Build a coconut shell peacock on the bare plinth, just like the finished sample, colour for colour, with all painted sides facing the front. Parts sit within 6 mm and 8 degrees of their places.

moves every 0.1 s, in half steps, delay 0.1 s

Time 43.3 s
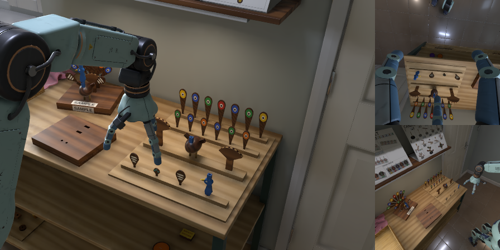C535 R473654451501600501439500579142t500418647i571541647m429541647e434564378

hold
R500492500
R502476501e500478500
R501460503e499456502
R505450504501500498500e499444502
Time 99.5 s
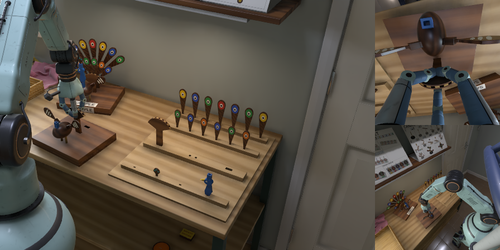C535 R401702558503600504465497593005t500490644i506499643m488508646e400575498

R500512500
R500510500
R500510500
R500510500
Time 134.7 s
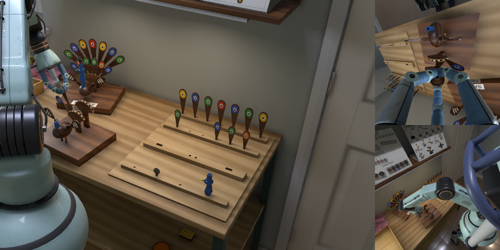C535 R389681565538590478468535588000t500494645i506502646m491506646e387579508

hold
hold
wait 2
R499502502
R496506505499498497500
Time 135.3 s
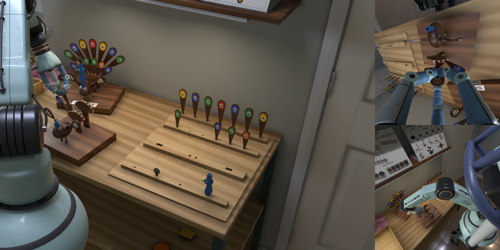C535 R389682565537590478468534588000t500494645i506502646m491506646e387579508

R496508507
R496510507499498497500
R496508507499498497500
R496508505499498497500
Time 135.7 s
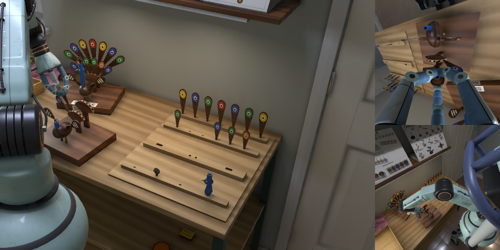C535 R389684566539589478467536587000t500494645i506502646m491506646e386582509

R496510505499500497500
R499508504
R502506501
R505506497
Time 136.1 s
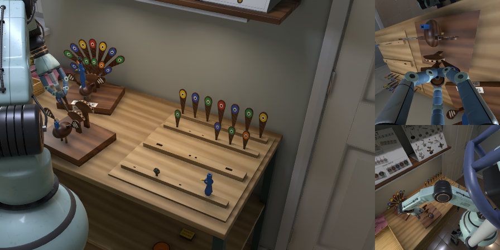C535 R388685567540589477467537587000t500494645i506502646m491506646e385584511

R503506497
R503506499
R503506499
R503506499
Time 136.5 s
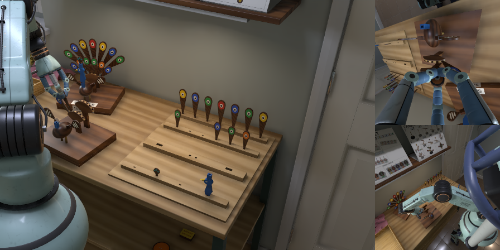C535 R389687566540589477467537587000t500494645i506502646m491506646e385584511

R503506499
R503508497
R505510497
R505508497
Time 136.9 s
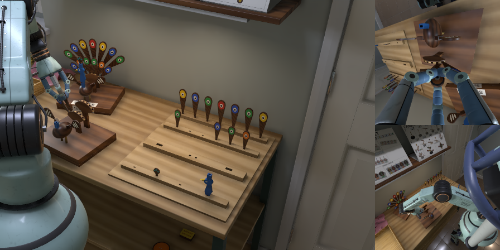C535 R389688566540589477467537587000t500494645i506502646m491506646e385585511

R503508497
R503506497
R503506499
hold
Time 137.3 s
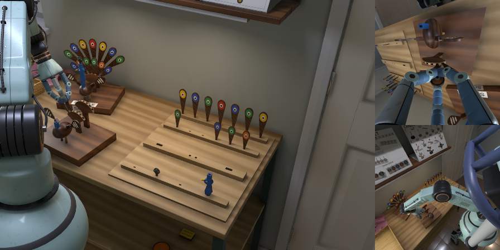C535 R390690565540589477467537587000t500494645i506502646m491506646e386585512

hold
R500500500
hold
hold
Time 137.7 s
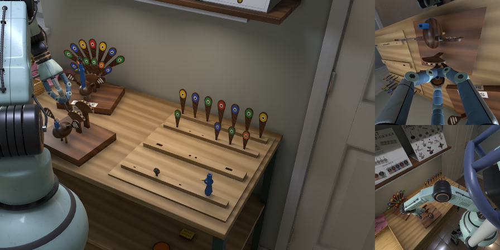C535 R390690565540589477467537587000t500493645i506502646m491506646e386585512

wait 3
Rt500511494i485492490m515491491
Rt500499500i499500500m501500500
Rt500498500i502501500m498501500
Rt500496500i503502500m497502500
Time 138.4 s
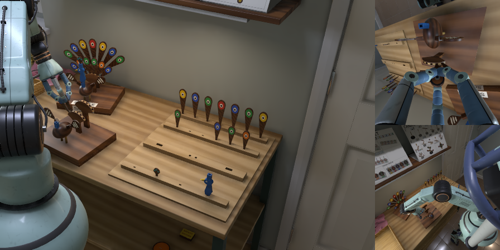C535 R390690565540589477467537587003t500491646i507502646m489507647e386585512

Rt500491500i510506500m492505499
Rt500485500i514510500m485508499
Ri513509501m489506500
Rt500491500m494503500
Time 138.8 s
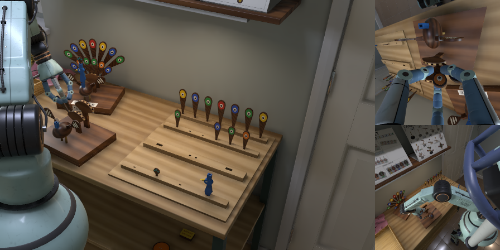C535 R390690565540589477467537587030t500478646i519510646m478513646e386585512

hold
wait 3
R498498499
R499496497
R501486496
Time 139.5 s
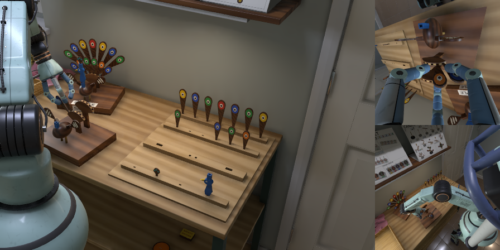C535 R390690565540589477467537587036t500474646i522512647m477513646e386585511

R503472497
R505458497
R506452496
R514450496
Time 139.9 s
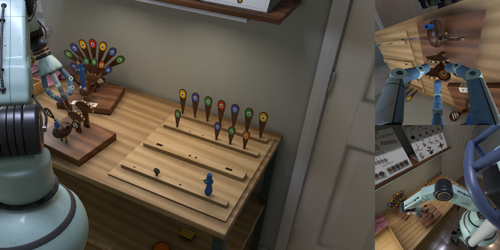C535 R391683565540589478467537587036t500474646i522513647m477513646e387580508

R528452498500498500500
R554458503501498503500
R582468506503498505500
R601484507501498509500
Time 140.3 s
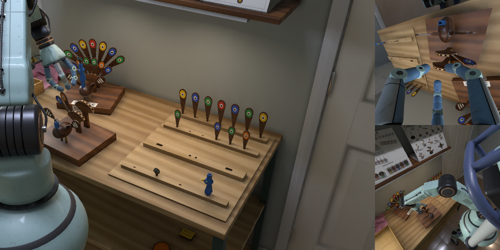C535 R397674564540589479466536587036t500474646i522513647m477513646e391575505

R610496510505496512500
R612506511506496513500
R610510510508496515500
R610514510508494515500
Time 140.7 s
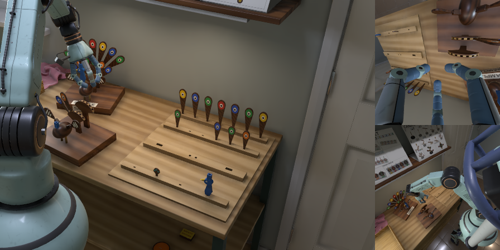C535 R420672566532593482461530587036t500474646i522513647m477513646e404571503

R608518510508494515500
R610520510508496515500
R610520512508496515500
R610522512508494515500
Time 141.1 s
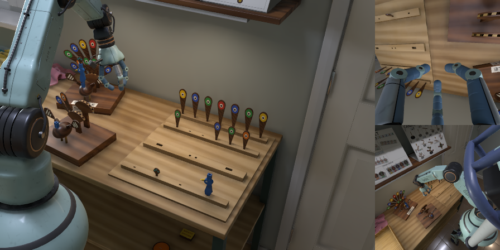C535 R444676569521597488455521587036t500474646i522513647m477513646e418573502

R610524512510494516500
R608528512510496516500
R606530509508496515500
R606534511506496513500
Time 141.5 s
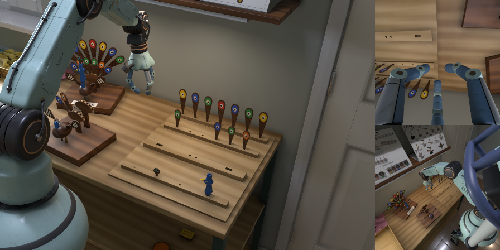C535 R471682572508600495449508586036t500474646i522513647m477513646e436583505

R603540512507496511500
R589548510506496508500
R565552506
R539546502502500501500
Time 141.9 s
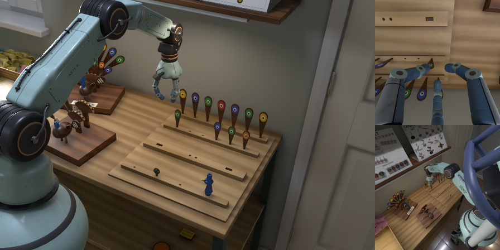C535 R489690574501600499446502584036t500474646i522513647m477513646e447595507

R518532502
R506518502
R502510501
R500504500
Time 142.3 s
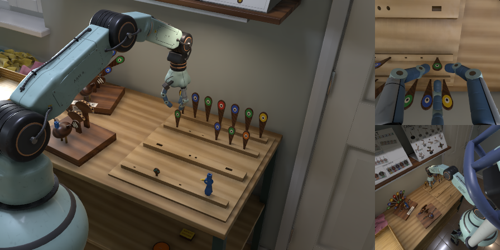C535 R495698575500600499446501584036t500474646i522513647m477513646e451603508

hold
hold
R500508500t500504501i495498500m504498501
R500518500
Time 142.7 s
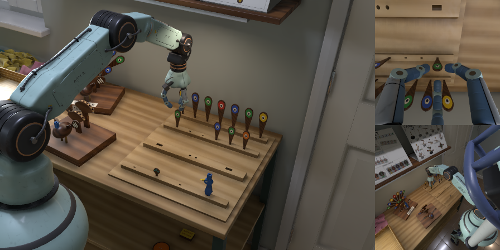C535 R495698575500600499446501584036t500474646i522513647m477513646e451602508

R500526500t500504500i495497499m504498500
R500530500t500506500i495497500m505497500
R500534500t500506500i495497500m505497500
R499534502t500505500m505497500
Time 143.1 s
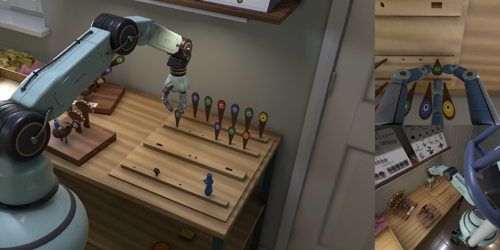C535 R495703575500600499446501584026t500479647i517510647m481511647e451605509

R499528502t500505500i495497500m505497500
R500522500t500505500i495497500m505497500
R501516498t500505500i495497500m505497500
R502510501t500505500i495497500m505497500
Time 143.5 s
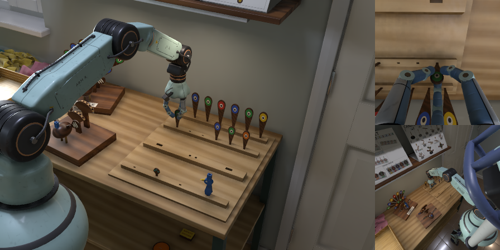C535 R495710575500600499446501584013t500486647i512507647m487508647e452609510

Rt500505500i495497500m506496500
R500502500i499500499m501499499
Rt500508496i489494493m513492492
Rt500516490i479489484m523486482
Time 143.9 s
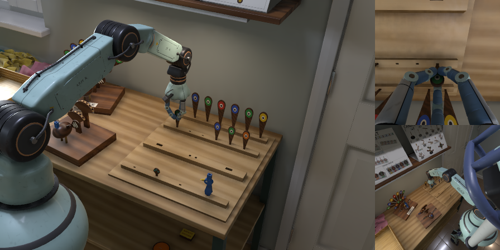C535 R495711575500600499446501584005t500491647i508504648m490506649e452610510

Rt500521485i472485477m530482474
Rm529483475
R500496500m529482477
R500490500t500520487
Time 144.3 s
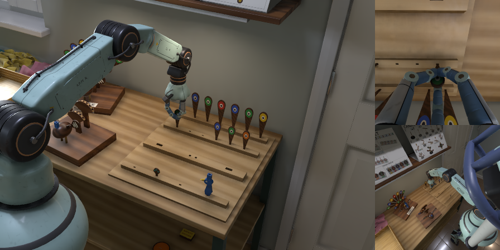C535 R495711575500600499446501584000t500493645i506502645m492506646e452610510

R500482500m528482477
R498474499
R500466500
R500462500
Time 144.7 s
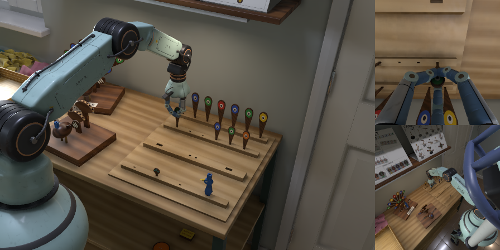C535 R495706575500600499446501584000t500493645i506501645m492506647e452607509

R500466500
R500474500
R500488500
hold
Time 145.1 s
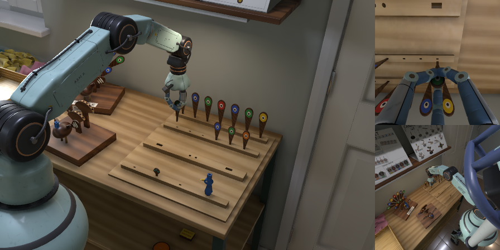C535 R495700575500600499446501584000t500493645i506501645m492506647e451604508

hold
R498484499
R492466499
R470454496
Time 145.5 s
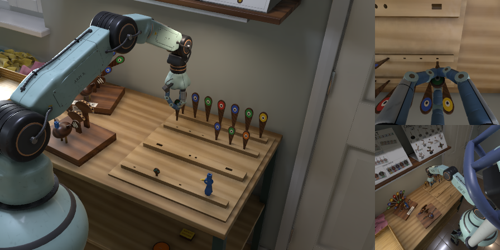C535 R495699575500600499446501584000t500493645i506501645m492506647e451603508

R444452492
R423450492499502497500
R409452489
R403458488497504495500
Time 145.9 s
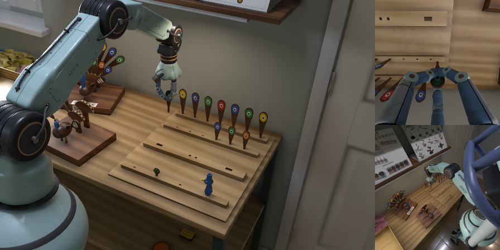C535 R482687573502600499447501585000t500493645i506501645m492506647e441586505

R403462488498506493500
R401464489496506492500
R399466488496506492500
R401472489496506492500
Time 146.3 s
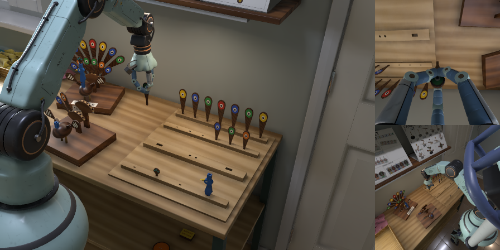C535 R460679571507600498451505587000t500493645i506501645m492506647e428574500

R397474488496506492500
R397478486496508492500
R397480486498508493500
R395482485498506493500
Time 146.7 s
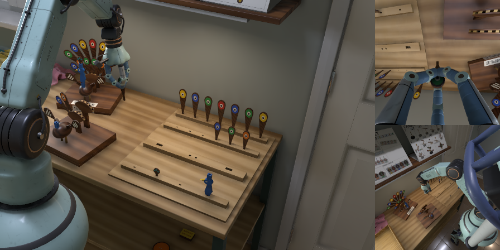C535 R441674568513599496455509589000t500493645i506501645m492506647e418568498

R397486486496506492500
R397490486496506494500
R397494486497504497500
R398506484
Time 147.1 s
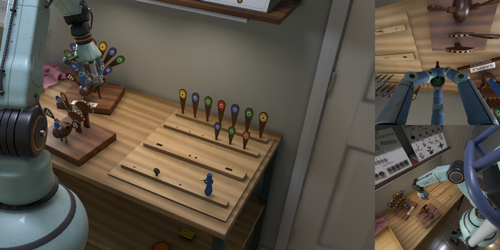C535 R418671565518598494460513591000t500493645i506501645m492506647e407564495

R407518483500500500500
R430530484
R454538487
R477534493
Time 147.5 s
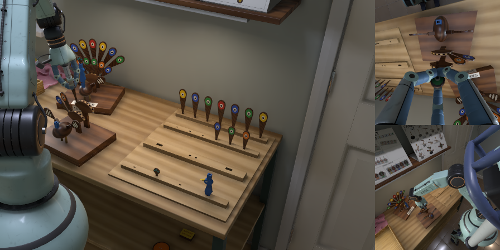C535 R397676561519598493461514591000t500493645i506501645m492506647e397565496

R493524496
R501512498
R500506500
hold
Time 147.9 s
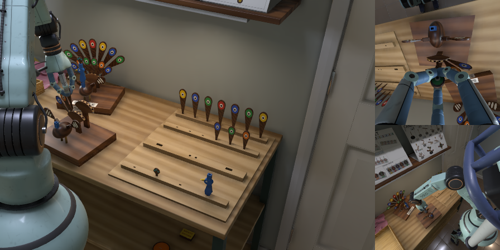C535 R396680560519598493461514591000t500493645i506501645m492506647e397566497

hold
hold
R501500503
R501504504
R500508506500502500500
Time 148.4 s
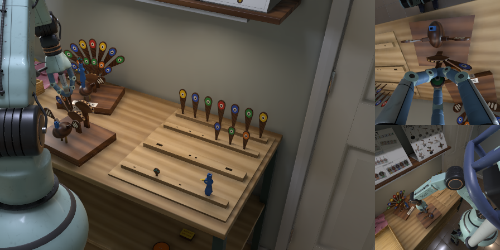C535 R396680560519598493461514591000t500493645i506501645m492506647e397566498

R499510508
R500510506501502503500
R501508504
R502506501
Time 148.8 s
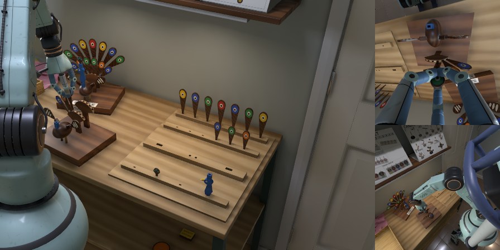C535 R395682562518598493462513592000t500493645i506501645m492506647e397568499

R503506499
R503506499
R500506500
R500506500
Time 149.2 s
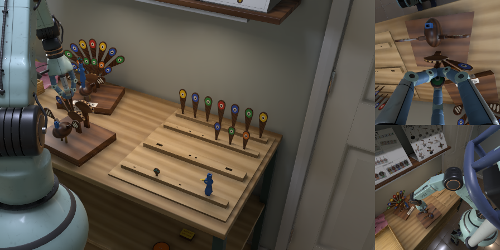C535 R396684562517598493462513592000t500493645i506501645m492506647e397568500

R500508500
R503508499
R503510499
R501510498
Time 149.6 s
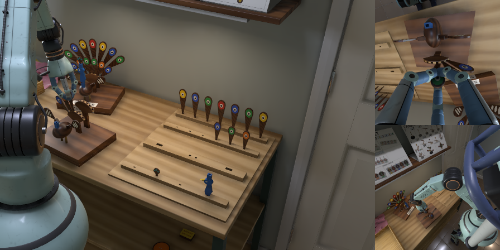C535 R396685562517598494462513592000t500493645i506501645m492506647e397569500

R501510498
R501508498
R502508501
R502506501
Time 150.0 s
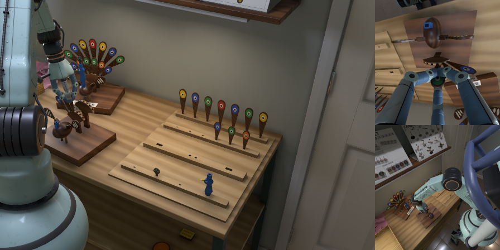C535 R396687561517598493462513592000t500493645i506501645m492506647e397570501

R500504500
R500500500
hold
hold
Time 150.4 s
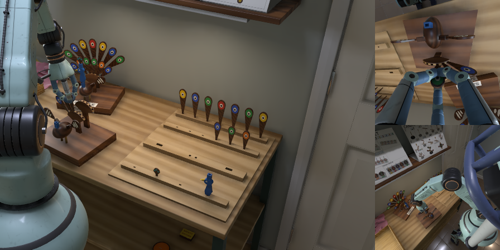C535 R397688561517598493462513592000t500493645i506501645m492506647e397570501

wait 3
Rt500512493i484492490m517489489
Rt500501499i498499499m502499499
Rt500498500i502501500m498501500
Rt500496500i503502500m497502500
Rt500492500i508505500m493504499
Rt500482501i516511501m483509499
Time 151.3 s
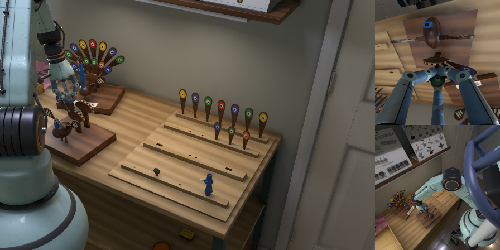C535 R397688562517598493462513592008t500488646i510503645m488508647e397570501

Ri515511501m485507499
Rt500489500m490505500
Rt500495500
Rt500498500m500500501
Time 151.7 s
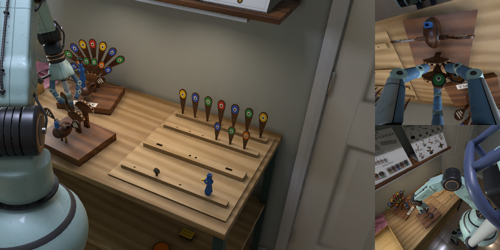C535 R397688562517598494462513592040t500473646i523513646m475515646e397570501

hold
R498498499
R499498497
R501498498
R503490497
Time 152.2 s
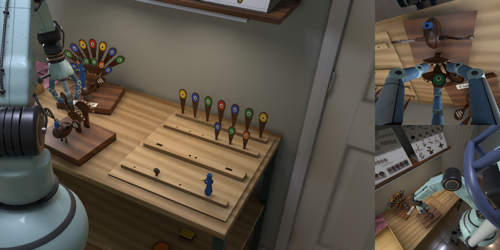C535 R396687561517598494462513592042t500471647i525514646m475515647e397569501

R508476494
R514462490
R519452487
R527452488
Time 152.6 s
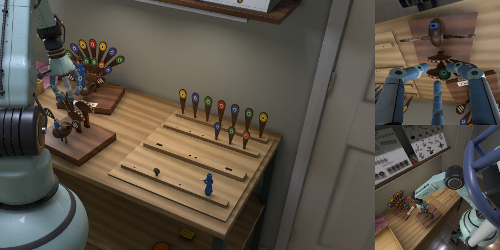C535 R399681560517598494462513592042t500471647i525514646m475515647e398566498

R539458490
R558464489
R579472490
R595478491
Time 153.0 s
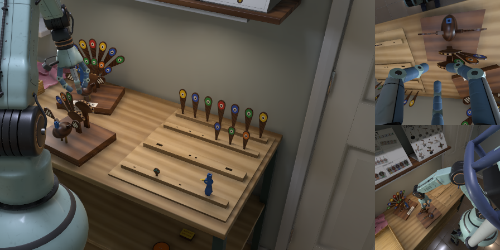C535 R409672557517598494462512592042t500471647i525514646m475515647e403561491

R604482491
R606488492501498498500
R606490492503498499500
R606494492504498501500
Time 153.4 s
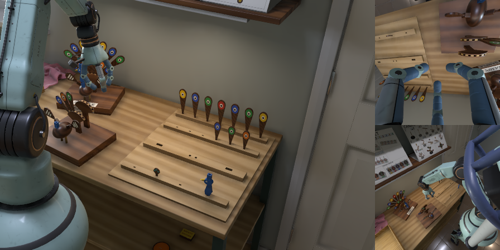C535 R435669555517598495461512591042t500471647i525514646m475515647e414559487

R605496494504496501500
R605500494504494501500
R607504495506494502500
R607506495508494502500
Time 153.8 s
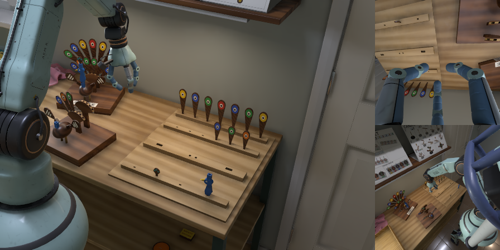C535 R458669554515599498457508590042t500471647i525514646m475515647e423560486

R607508495508494502500
R607512495508494502500
R605514494506494502500
R605516494506494502500
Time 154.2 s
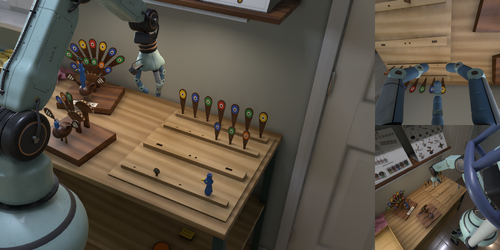C535 R478671553512599503454503589042t500471647i525514646m475515647e432563486

R605518494508494502500
R607522495508494502500
R603526493508494502500
R603528493506494502500
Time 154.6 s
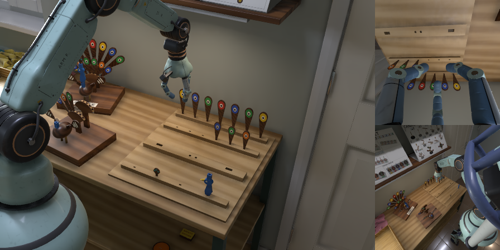C535 R504676551509599509449497586042t500471647i525514646m475515647e448573488

R601532493506496502500
R599534492
R600538490504498499500
R600542490
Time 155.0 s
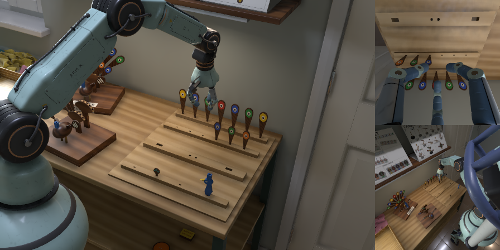C535 R526683550507599512447493584042t500471647i525514646m475515647e462587489

R593546492
R582550493
R560554496
R535548497
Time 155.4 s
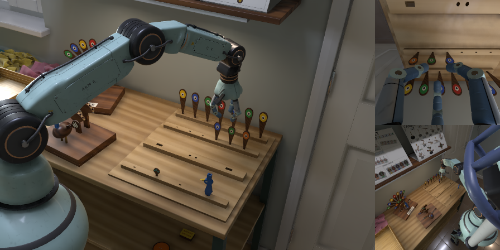C535 R543693548507599513447493584041t500471647i525514646m475515647e473606490

R513534498
R504518501
R499510502
R500504500500500500500
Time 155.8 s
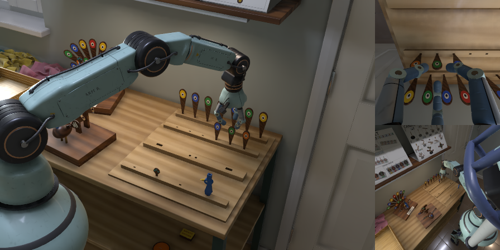C535 R545699548508599513447493584041t500471647i525514646m475515647e474611490

hold
R500500500
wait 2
R500508500t500505500i496498501m505497500
R500516500
